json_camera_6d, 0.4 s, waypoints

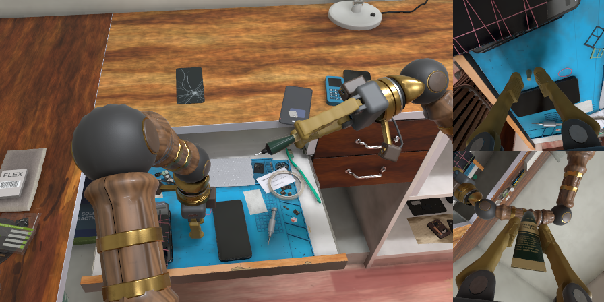R 119 -28 620, -92 39 -9, -3 -27 -96, 28. L -67 167 902, 0 69 72, -2 -72 69, 20. Camera 812, 0 -68 -73
{"right": {"position": [0.119, -0.028, 0.620], "rotation": [0.401, 0.879, -0.258, -0.025, -0.271, -0.962], "gripper": 0.028}, "left": {"position": [-0.067, 0.167, 0.902], "rotation": [-1.000, 0.014, -0.012, -0.018, -0.725, 0.689], "gripper": 0.020}}

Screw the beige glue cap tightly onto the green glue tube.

{"right": {"position": [0.119, -0.028, 0.620], "rotation": [0.400, 0.877, -0.268, -0.027, -0.281, -0.959], "gripper": 0.025}, "left": {"position": [-0.064, 0.183, 0.919], "rotation": [-1.000, 0.029, -0.010, -0.028, -0.729, 0.684], "gripper": 0.020}}
